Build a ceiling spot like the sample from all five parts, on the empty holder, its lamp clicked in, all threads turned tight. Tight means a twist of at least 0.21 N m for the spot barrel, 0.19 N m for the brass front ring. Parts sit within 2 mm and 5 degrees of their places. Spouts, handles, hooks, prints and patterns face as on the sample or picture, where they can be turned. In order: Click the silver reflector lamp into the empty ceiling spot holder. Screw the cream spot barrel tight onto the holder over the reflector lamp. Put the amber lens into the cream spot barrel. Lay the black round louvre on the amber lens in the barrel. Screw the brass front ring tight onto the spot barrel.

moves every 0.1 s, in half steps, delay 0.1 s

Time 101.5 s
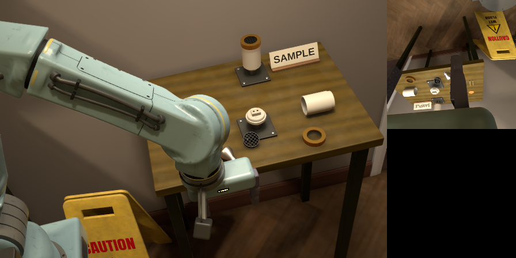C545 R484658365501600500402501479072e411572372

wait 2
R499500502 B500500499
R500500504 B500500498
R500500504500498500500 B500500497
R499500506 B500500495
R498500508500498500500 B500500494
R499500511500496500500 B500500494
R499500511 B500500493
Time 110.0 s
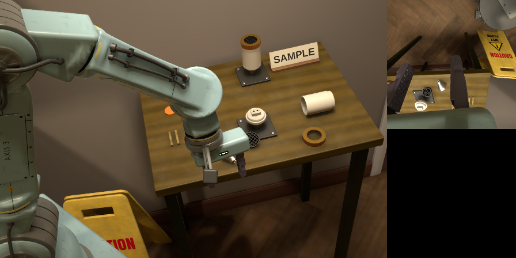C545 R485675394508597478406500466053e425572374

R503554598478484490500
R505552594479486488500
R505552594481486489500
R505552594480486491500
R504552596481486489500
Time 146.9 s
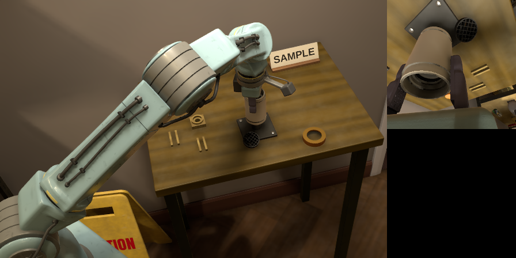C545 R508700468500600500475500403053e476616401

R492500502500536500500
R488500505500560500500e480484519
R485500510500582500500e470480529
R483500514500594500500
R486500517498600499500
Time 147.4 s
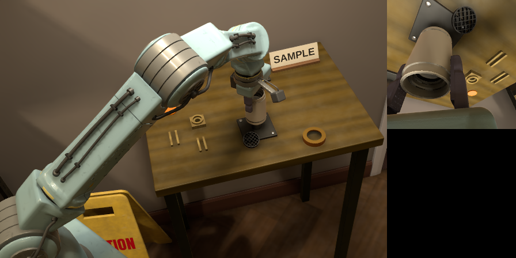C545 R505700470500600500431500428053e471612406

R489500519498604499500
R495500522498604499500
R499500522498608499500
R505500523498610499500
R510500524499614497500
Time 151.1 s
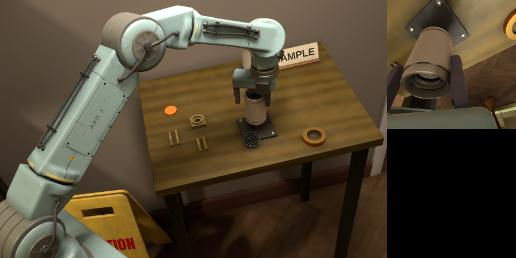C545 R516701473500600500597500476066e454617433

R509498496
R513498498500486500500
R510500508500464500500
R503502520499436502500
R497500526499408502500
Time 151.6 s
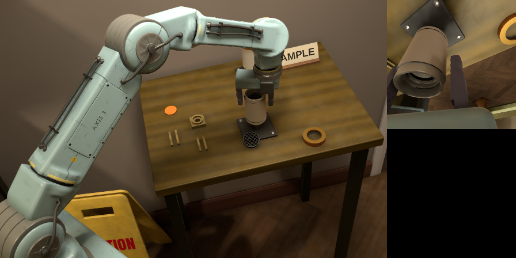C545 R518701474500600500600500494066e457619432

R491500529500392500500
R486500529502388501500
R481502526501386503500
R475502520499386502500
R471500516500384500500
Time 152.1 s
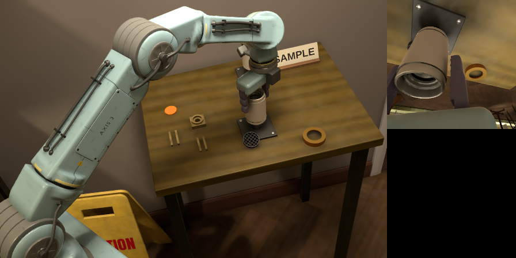C545 R515701481500600500566500575066e459620430

R468498508502388501500
R469500499501388503500
R469500494499388502500
R469500490500388500500e511480467
R475498484502390501500
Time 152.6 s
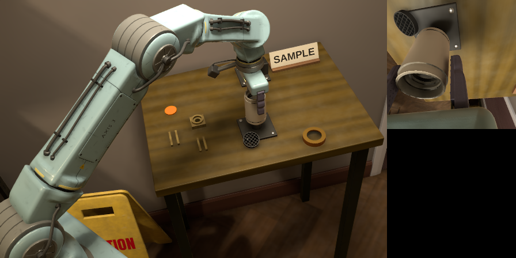C545 R507701482500600500464500593066e461615425

R480498475501388503500
R483500472499386502500
R489500471500388500500
R494500469502390501500
R501500469501392503500
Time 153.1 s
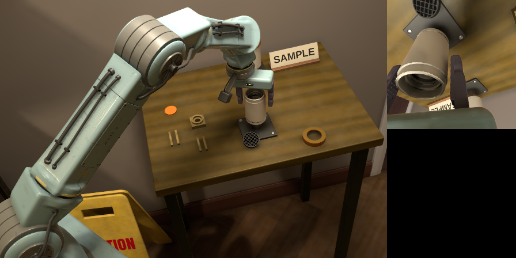C545 R502700475500600500400500506066e466610413

R507500470499394502500
R514502475500398500500
R516502479502400501500
R522500480501402503500
R522498489499418502500e527518476
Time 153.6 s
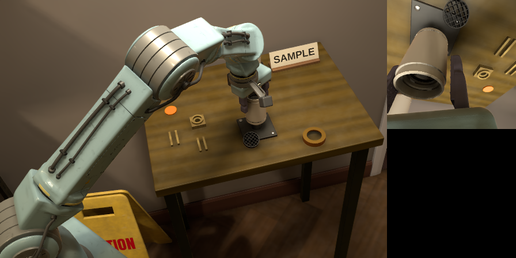C545 R505701468500600500439500421066e472612404

R519500499500436500496
R512502502502462501500
R506500506
R502500505500498500500
hold
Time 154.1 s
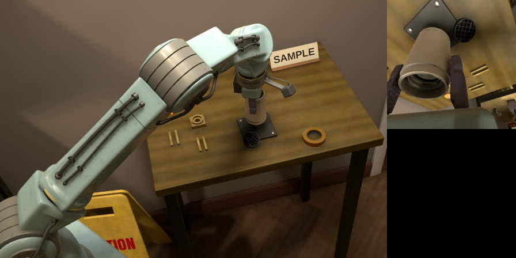C545 R508700468500600500475500403062e475615402

hold
hold
R500500500
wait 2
R500500500500500500460
R500500500500500500460
R500500500500500500460
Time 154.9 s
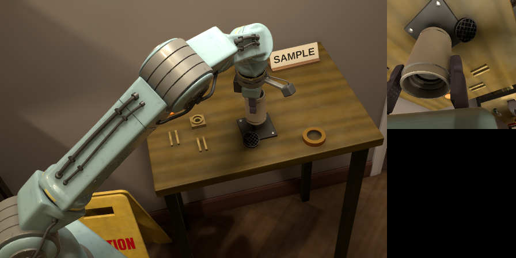C545 R508701468500600500475500403059e475615402

R500500500500500500490
R500500500500500500490
R500500500500500500490
R498500499500512500500
R493500501500534500500
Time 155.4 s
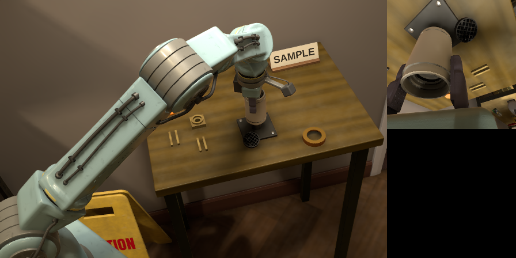C545 R508701468500600500475500403053e475615402

R488500505498558499500
R484500507498580499500
R484500512498594499500
R487500516498600499500
R489500519498604499500
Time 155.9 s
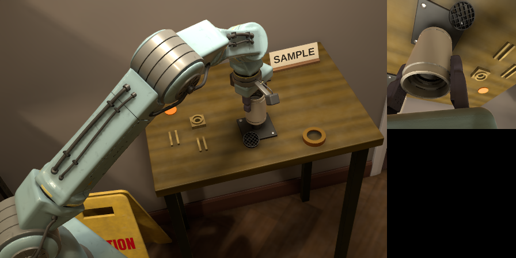C545 R505701470500600500426500433053e471612406

R493500521498604499500
R499500522498608499500
R504500523496612498500e482508536
R510500524496614498500
R513500521498614499500
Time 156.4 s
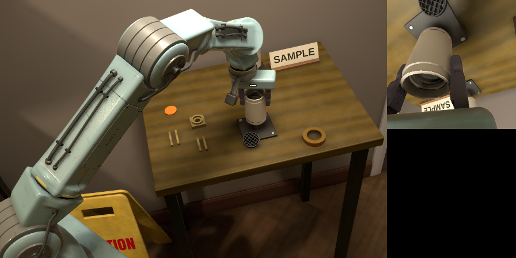C545 R504701476499600500403499525053e465612415

R518500517499612497500
R523500513497614496500
R527500508497616496500
R529500502496612498500
R529500498496614498500
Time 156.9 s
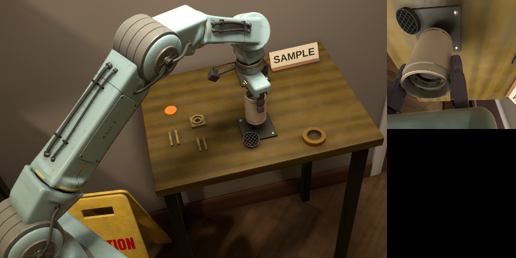C545 R508701481499600501476499597053e461615424

R527500492496612498500
R527500485495614497500
R522500480495614497500e492508514
R520500477496612500500e491504511
R514500474497610501500e488502514
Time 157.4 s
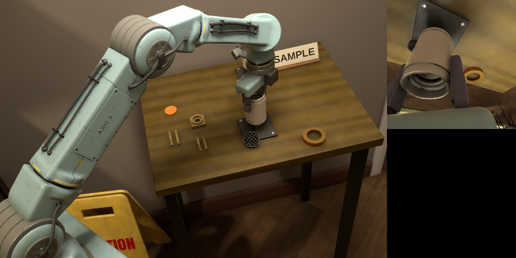C545 R515701479500600501574499567053e459618429

R509498471497612501500e483498514
R505498475497596501500e483496511
R502498480497570501500
R501498487497538501500
R502498492497516501500
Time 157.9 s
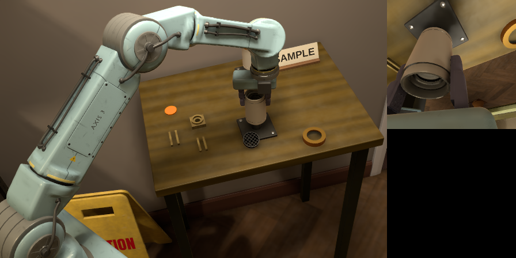C545 R516701474500600501599500483053e454617432

hold
hold
R500500500500500500500
hold
hold
hold
R500500500500500500500
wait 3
R500500500500500500513
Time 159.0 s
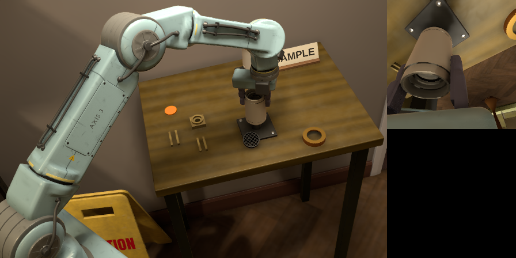C545 R516701473500600500597500475053e454617433

hold
hold
hold
R500500500
R505500498500498500500
R511498497499494502500
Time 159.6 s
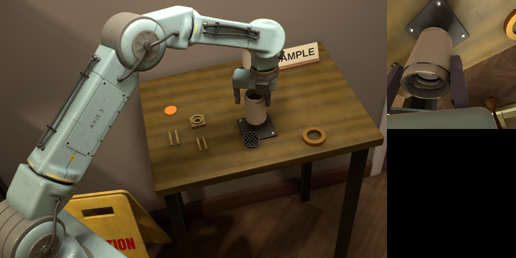C545 R516701473500600500597500476066e454617433

R511500501499478502500
R506500510500456500500
R500500521500428500500
R496500528500406500500
R491502529499396502500
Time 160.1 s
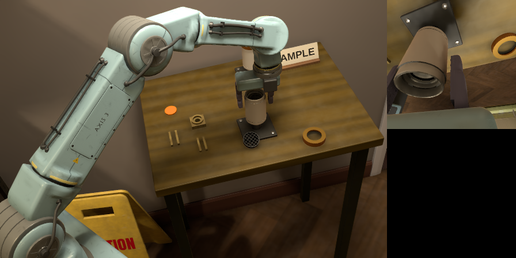C545 R518701476500600500598500518066e457619432

R486500526499394502500
R480500523502394501500
R475500520502392501500
R474500513499394502500
R471500507499394502500
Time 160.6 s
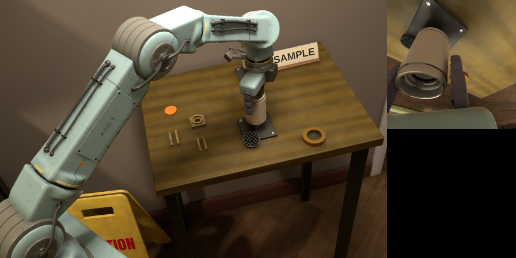C545 R513701482500600500538500592066e459619429

R470500501502392501500
R471498495502392501500
R471500491499392502500e512482470
R474500486499394502500
R478500478502394501500
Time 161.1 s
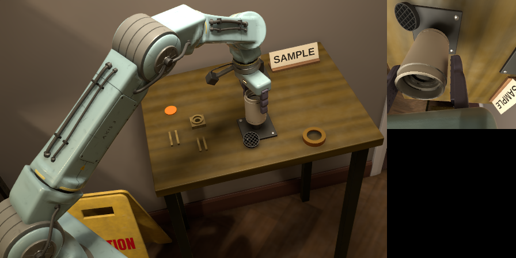C545 R505701481500600499441500581066e461615424

R482500474502394501500
R488500473499392502500
R493498471499392502500
R499500470502394501500
R506500469502394501500
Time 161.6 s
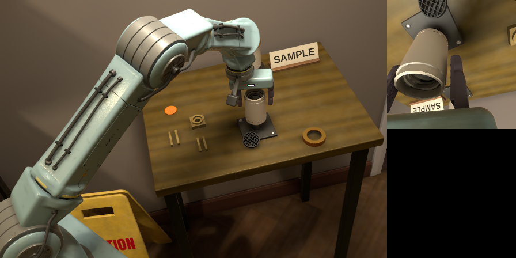C545 R502701474500600499400500494066e465610414

R511500472501396503500
R514502478499398502500e530512462
R520502481500400500500e535520462
R525500484502400501500
R524500490501412503500
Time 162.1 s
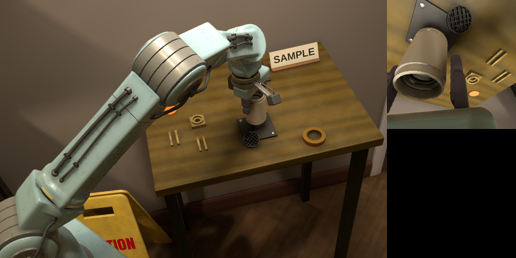C545 R506701468500600499448500414066e473612404

R519500499502432501496
R513500505500458500500
R508500507500482500500
hold
hold
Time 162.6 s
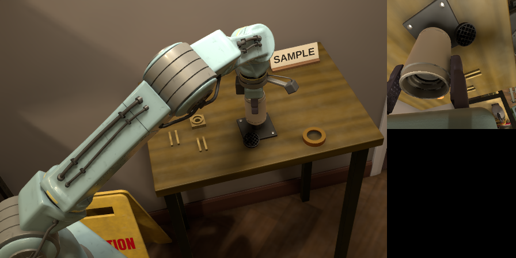C545 R509701468500600500490500400062e477616401

R500500500500502500460
R500500500500500500460
R500500500500500500460
R500500500500500500490
R500500500500500500490
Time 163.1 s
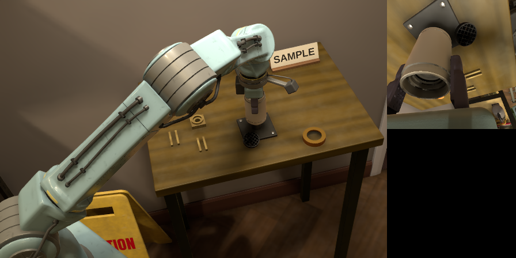C545 R509701468500600500490500401053e477616401

R496500500500516500490
R492500502500538500500
R486500504498564499500e479482518
R482500508498586499500e470476529
R483500511498596499500
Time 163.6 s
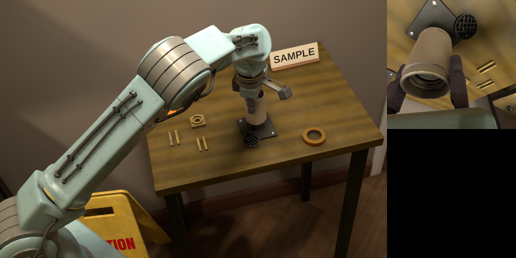C545 R506701469500600500447500415053e473613405

R485500515498600499500
R488500518498604499500
R491500520498606499500
R496500523498610499500
R503500524496612498500
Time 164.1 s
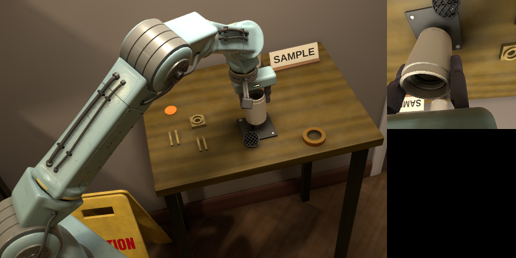C545 R503701474499600501401500486053e467611412

R508500523496614498500
R513500521499612497500
R517500519499616497500
R522500514497614496500e488518530
R525500509497614496500
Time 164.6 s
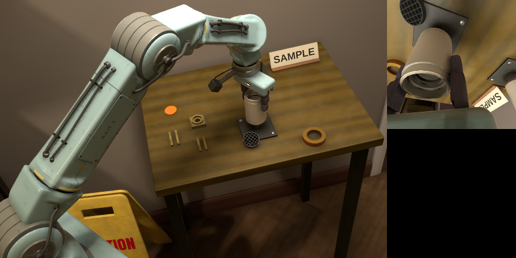C545 R506701480499600501449499586053e461614423

R528500504497614496500
R529500498496616498500
R527500492496612498500
R526498487496616498500
R523498483496614498500
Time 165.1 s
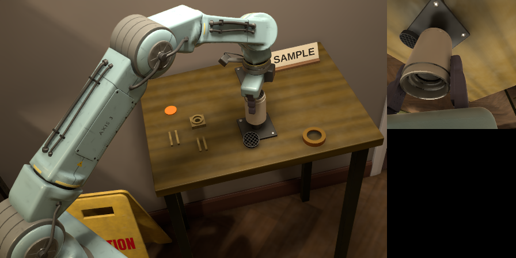C545 R513701481500600501543499590053e459617429

R519498478496610500500
R514498478496602500500
R510498478497590501500
R506498481497572501500
R504498484497556501500
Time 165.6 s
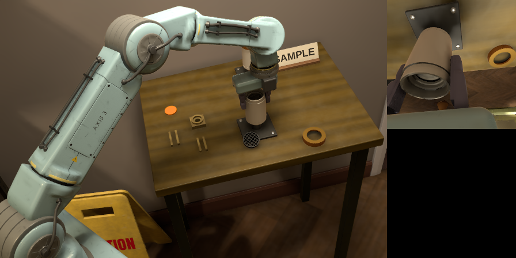C545 R516701476500600500598500519053e455619433

R502498488500540500500
R500498491500528500500
R501498494500516500500
hold
hold
